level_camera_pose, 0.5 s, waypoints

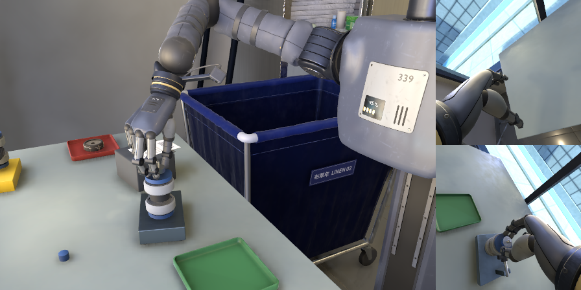R -117 321 655, 0 100 1, -47 0 -88, 26, tips 15 26 125, 24 67 126, 6 68 125, -10 40 64, -21 39 59. L 219 236 213, 0 100 0, 85 0 52, 96, tips 15 12 123, 21 -106 124, 4 -106 125, -13 -107 122, -28 -104 102. Base. Camera 465, 0 39 92, 100 1 0
R471580414500600501453500412026t500500500i500500500m500500500r500500500l500500500 L555559303500600500585500552096t500500500i500500500m500500500r500500500l500500500 B500500500

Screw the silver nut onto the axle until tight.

R470580414500600500530500405027r500500501
